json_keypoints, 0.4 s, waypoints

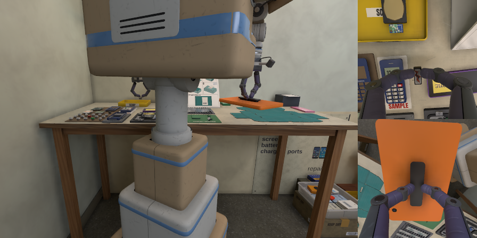R 333 -165 939, 0 0 -100, -87 50 0, 10, tips 0 -13 144, 0 14 145. L 421 494 874, 16 8 -98, 48 -88 1, 8, tips 0 13 130, 0 -12 130. Base. Camera -453 -287 1029, 84 48 -25, 50 -87 1
{"right": {"points": [332.4, -164.6, 1058.7, 345.7, -172.1, 938.8, 319.8, -157.1, 938.7], "thumb": [0.0, -12.7, 143.6], "index": [0.0, 13.8, 144.9]}, "left": {"points": [401.8, 484.5, 992.3, 427.9, 481.5, 874.4, 414.3, 506.1, 874.1], "thumb": [0.0, 12.7, 130.1], "index": [0.0, -12.0, 130.2]}, "base": [0.0, 0.0, 0.000]}

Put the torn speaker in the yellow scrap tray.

{"right": {"points": [332.4, -165.0, 1059.0, 341.4, -169.9, 939.0, 324.1, -159.9, 939.0], "thumb": [0.0, 22.9, 118.8], "index": [0.0, -34.8, 103.2]}, "left": {"points": [423.2, 615.8, 976.3, 456.1, 622.1, 860.6, 446.6, 639.7, 860.6], "thumb": [0.0, 6.7, 126.1], "index": [0.0, -1.1, 124.3]}}
